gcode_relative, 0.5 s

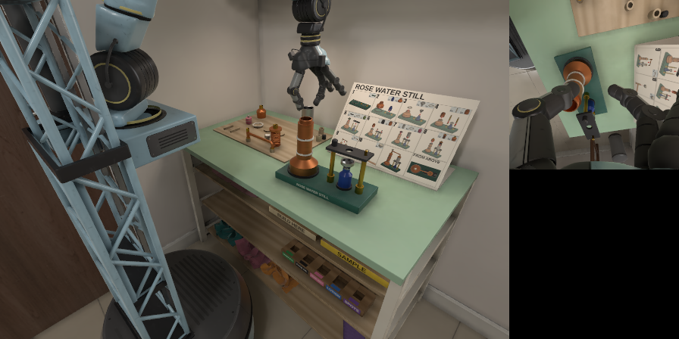R 555 -224 1013, 3 -1 -100, 95 -31 3, 45, tips 0 -35 176, 30 124 157, 0 33 178, -30 124 157. Base. Camera -203 -708 1285, 60 61 -52, 69 -73 -5

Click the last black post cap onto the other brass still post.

G91 G1 X86.2 Y31.0 Z-46.5 A0.3 B-0.4 C20.3 S27.8
M100 (thumb) 0.0 3.9 0.0
M100 (index) 0.0 1.8 -0.5
M100 (middle) 0.0 -4.0 -0.3
M100 (ring) 0.0 1.4 -0.2
